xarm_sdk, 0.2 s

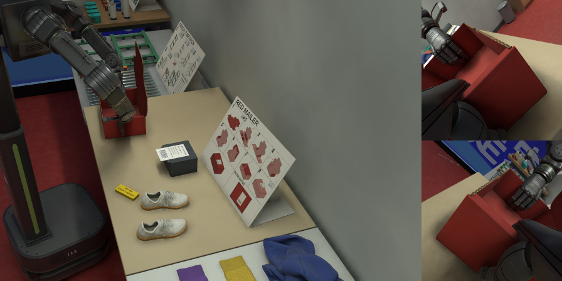R 298 -264 32, 1 0 -100, 34 94 0, 4, tips 13 28 104, 17 45 102, 2 46 100, -11 45 100, -23 45 90. L 380 -43 18, 4 0 -100, 37 93 2, 11, tips 14 -24 104, 18 -47 103, 4 -48 104, -10 -45 102, -24 -46 91. Base. Camera -370 -1810 1241, 47 64 -60, 82 -57 4
right.set_servo_cartesian([298.1, -264.2, 32.3, -179.9, 0.4, 159.9])
right.set_gripper_position(45)
right.move_thumb(12.6, 28.5, 104.4)
right.move_index(16.8, 45.1, 102.2)
right.move_middle(2.2, 45.6, 100.4)
right.move_ring(-10.7, 45.5, 100.2)
right.move_little(-23.2, 45.3, 90.2)
left.set_servo_cartesian([379.9, -43.1, 18.0, 179.1, 2.1, 158.5])
left.set_gripper_position(113)
left.move_thumb(13.7, -24.1, 104.4)
left.move_index(17.7, -46.8, 103.5)
left.move_middle(3.7, -47.9, 104.0)
left.move_ring(-10.3, -44.7, 102.1)
left.move_little(-24.0, -46.3, 91.4)
base.move(0.0, 0.0, 0.0)

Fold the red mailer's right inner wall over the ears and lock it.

right.set_servo_cartesian([296.6, -266.0, 31.4, -180.2, 0.0, 159.2])
right.set_gripper_position(0)
right.move_thumb(13.6, 43.9, 96.5)
right.move_index(16.4, 32.9, 95.4)
right.move_middle(3.9, 37.5, 94.6)
right.move_ring(-9.2, 36.7, 95.5)
right.move_little(-20.2, 39.5, 87.4)
left.set_servo_cartesian([378.7, -40.2, 5.1, 180.0, 0.0, 159.1])
left.set_gripper_position(0)
left.move_thumb(13.9, -33.6, 101.5)
left.move_index(17.5, -47.2, 103.7)
left.move_middle(3.8, -48.4, 104.4)
left.move_ring(-10.3, -45.3, 102.1)
left.move_little(-23.1, -46.6, 91.4)
base.move(-0.2, -0.1, 0.0)
